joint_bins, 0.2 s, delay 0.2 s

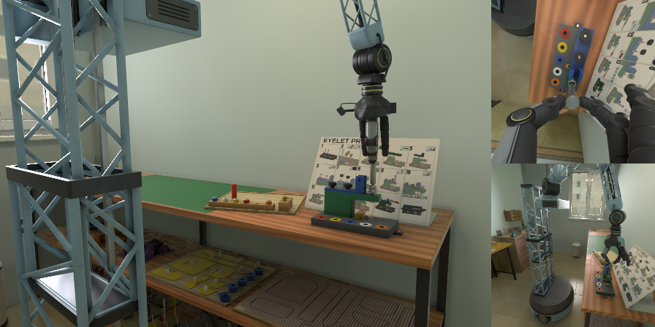R joints 37 61 6 98 -16 18 -35, 634 -360 226, 5 -3 -100, 96 28 4, 20, tips 0 -24 176, 30 99 175, 0 19 178, -30 95 176. Torso joints 893. Base. Camera -396 -732 332, 76 64 -12, 65 -76 -1

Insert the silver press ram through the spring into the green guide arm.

128 130 128 127 128 127 128 10 128 128 128 128 128 128 128 128 128 128 128 128 128 128 128 128
